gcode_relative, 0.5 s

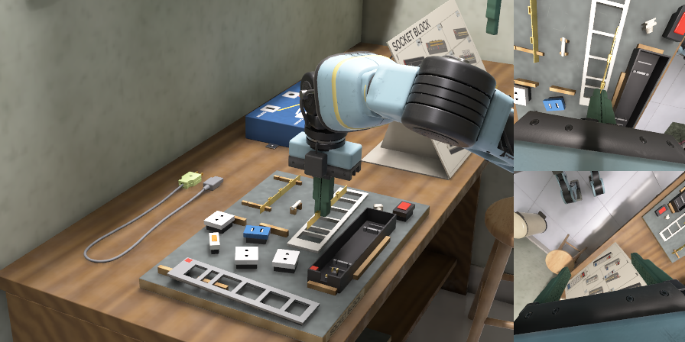R 428 61 324, 0 0 -100, 0 100 0, 110. L 402 505 75, 2 0 -100, -87 -49 -1, 0. Base. Camera -617 1252 733, 77 -47 -42, -52 -85 0

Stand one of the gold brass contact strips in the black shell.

T2 G91 G1 X-77.3 Y-5.1 Z-8.4
